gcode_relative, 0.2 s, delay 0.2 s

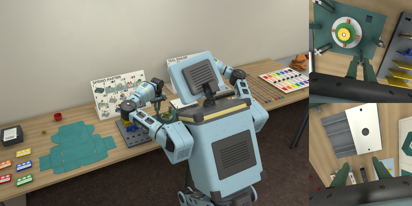R 614 -224 980, -1 0 -100, 100 -2 -1, 60. L 532 138 927, -1 0 -100, 1 100 0, 15. Base. Camera -766 738 2002, 74 -33 -58, -42 -91 -1

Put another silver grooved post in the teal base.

T2 G91 G1 X0.8 Y0.1 Z-4.5 A-0.2 B-0.1 C0.0 S6.1
